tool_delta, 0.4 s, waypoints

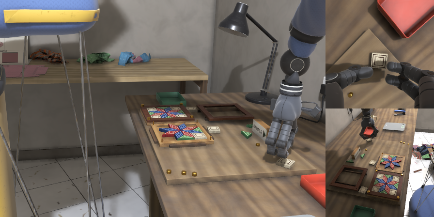R 357 443 999, -1 100 0, -58 -1 -81, 27, tips 0 -26 159, 15 24 160, -15 23 160. Camera 497, 1 30 95, 100 -3 0

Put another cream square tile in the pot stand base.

R511498501500501504501t500500500i500500500m500500500
